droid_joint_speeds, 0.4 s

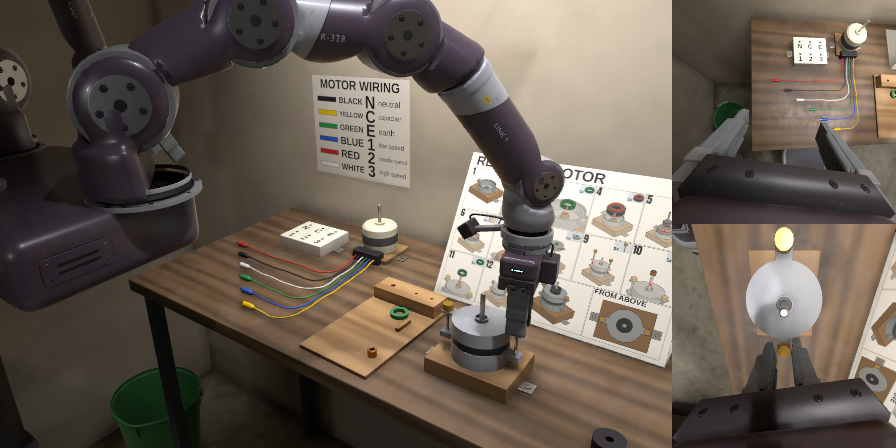R joints 40 63 23 57 0 37 41, 438 -505 112, -1 1 -100, 99 16 -1, 24. L joints 22 3 39 122 117 19 31, 402 256 293, 48 -11 -87, -22 -98 1, 94. Torso joints 881. Base. Camera -279 -745 571, 72 58 -37, 61 -79 -5

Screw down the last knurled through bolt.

[-0.01, 0.00, 0.01, 0.00, -0.02, -0.02, -2.08, 0.75, 0.00, 0.00, 0.00, 0.00, 0.00, 0.00, 0.00, 0.00, 0.000, 0.000, 0.000, 0.000]
